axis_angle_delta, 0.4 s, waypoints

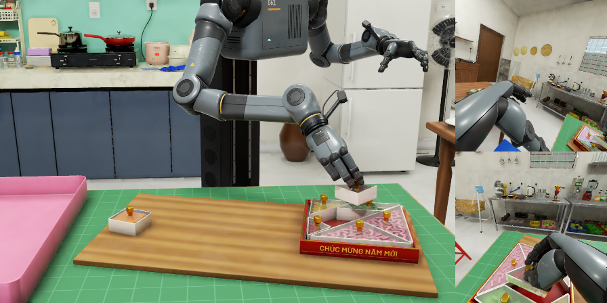R 625 -355 132, 43 35 -83, 63 -77 1, 7, tips 16 34 123, 25 59 125, 6 56 124, -14 42 56. L 455 155 325, 37 -75 -55, -93 -26 -27, 96, tips 17 13 122, 29 -106 123, 6 -107 125, -18 -107 121. Base. Camera 1197 -1322 512, -68 68 -28, 71 71 -1

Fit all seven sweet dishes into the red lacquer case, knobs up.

right position: 0.0 0.0 -2.0; rotation: -0.46 0.14 -0.88 4.0; gripper: 0.0; thumb: 0.5 3.2 -1.5; index: -0.2 -2.0 -0.9; middle: 0.0 -1.3 -0.7; ring: 0.0 -0.1 0.0
left position: 0.0 0.0 0.0
base: 0.0 0.0 0.0
